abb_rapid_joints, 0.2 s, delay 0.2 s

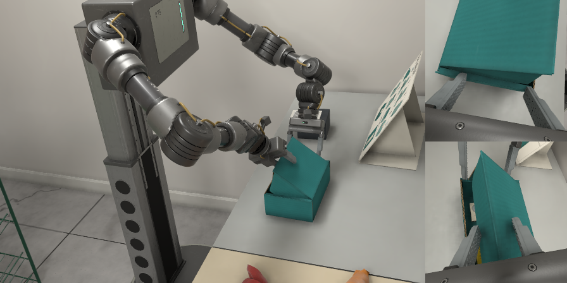R joints 61 31 -107 106 -14 -32 36, 475 -38 140, 37 57 -74, 90 -2 44, 50. L joints 41 23 -53 74 -70 -18 24, 499 100 88, -1 -51 -86, -100 3 0, 90. Torso joints 920. Base. Camera 890 -1364 1031, -39 78 -49, 92 38 -12
T_ROB_R: MoveAbsJ [61.5,30.7,-107.0,105.5,-14.3,-31.7,36.1], vmax, fine, tool0;
T_ROB_R: g_MoveTo 49.6;
T_ROB_L: MoveAbsJ [41.1,23.1,-53.4,74.3,-69.6,-17.7,24.0], vmax, fine, tool0;
T_ROB_L: g_MoveTo 90.1;
Set_torso [920.1];
Set_base [0.0,0.0,0.0];

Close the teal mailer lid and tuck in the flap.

T_ROB_R: MoveAbsJ [52.5,30.6,-111.0,103.9,9.9,-37.7,11.3], vmax, fine, tool0;
T_ROB_R: g_MoveTo 48.7;
T_ROB_L: MoveAbsJ [41.0,22.4,-54.2,72.3,-68.5,-18.4,22.8], vmax, fine, tool0;
T_ROB_L: g_MoveTo 90.2;
Set_base [0.1,0.0,0.0];
